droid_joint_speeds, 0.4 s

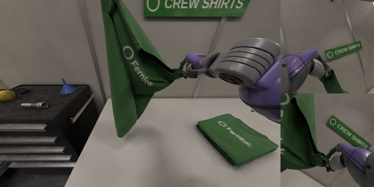R joints 91 55 -47 130 34 -84 58, 537 -187 1243, 58 0 -82, 82 1 58, 0, tips 17 55 120, 22 71 126, 5 38 120, -12 53 122. L joints 135 23 -34 64 65 -84 29, 557 104 1581, 44 -50 -74, -81 14 -58, 0, tips 13 -42 125, 22 -50 126, 1 -51 126, -13 -47 121. Torso joints 478. Base. Head 0 32. Camera 152 0 1390, 85 0 -53, 0 -100 0

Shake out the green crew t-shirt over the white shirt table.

[0.00, 0.00, 0.00, 0.00, 0.00, 0.00, 0.00, 1.00, 0.000, 0.000, 0.000, 0.000, 0.000, 0.000, 0.000, 0.000, 0.000, 0.000, 0.000, 0.000, 0.00, 0.00, 0.00, 0.00, 0.00, 0.00, 0.00, 1.00, 0.000, 0.000, 0.000, 0.000, 0.000, 0.000, 0.000, 0.000, 0.000, 0.000, 0.000, 0.000, 0.000, 0.000, 0.000, 0.000, 0.00, 0.00]
